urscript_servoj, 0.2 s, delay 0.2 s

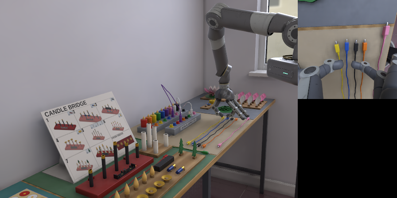R joints 46 73 -37 97 -103 -45 -64, 185 -509 28, -4 4 -100, -70 71 5, 19, tips 0 -22 158, 30 125 157, 0 20 160, -30 125 157. Torso joints 916. Base. Camera 798 1182 570, -9 -97 -23, -99 10 -4
servoj([0.8012, 1.2715, -0.6533, 1.6844, -1.7912, -0.7854, -1.1098])
rq_move(223)
set_thumb([0.000, -0.022, 0.158])
set_index([0.030, 0.125, 0.157])
set_middle([0.000, 0.020, 0.160])
set_ring([-0.030, 0.125, 0.157])
set_torso([0.916])
set_base([0.000, 0.000, 0.0000])

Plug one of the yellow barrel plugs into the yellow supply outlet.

servoj([0.8142, 1.3024, -0.6366, 1.6624, -1.7821, -0.7645, -1.1655])
rq_move(238)
set_thumb([0.000, -0.018, 0.158])
set_middle([0.000, 0.015, 0.160])
set_ring([-0.030, 0.126, 0.156])
